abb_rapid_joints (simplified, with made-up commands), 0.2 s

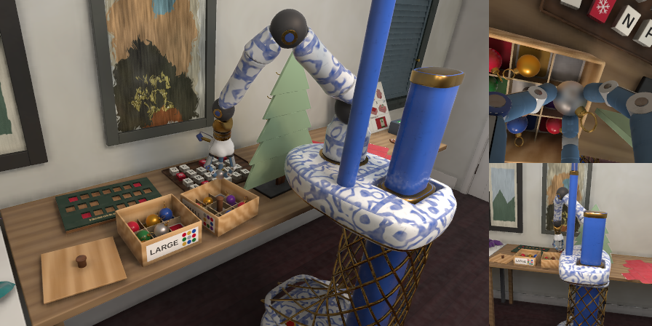R joints -76 44 -33 117 28 26 122, 366 281 133, 15 -10 -98, -13 -99 8, 30, tips 0 -24 146, 20 11 146, -19 11 146. Torso joints 595. Base. Camera -538 944 707, 69 -59 -43, -63 -78 6
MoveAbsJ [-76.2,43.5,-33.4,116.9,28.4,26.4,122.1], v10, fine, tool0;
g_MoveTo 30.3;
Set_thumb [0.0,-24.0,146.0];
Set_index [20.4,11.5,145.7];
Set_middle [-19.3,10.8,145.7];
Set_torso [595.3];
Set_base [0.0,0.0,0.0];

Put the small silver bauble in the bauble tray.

MoveAbsJ [-73.2,47.5,-29.6,116.2,30.8,22.4,120.6], v80, fine, tool0;
g_MoveTo 15.4;
Set_thumb [0.0,-16.9,143.4];
Set_index [12.2,5.9,141.8];
Set_middle [-11.3,5.9,142.4];
Set_base [0.0,0.1,0.0];
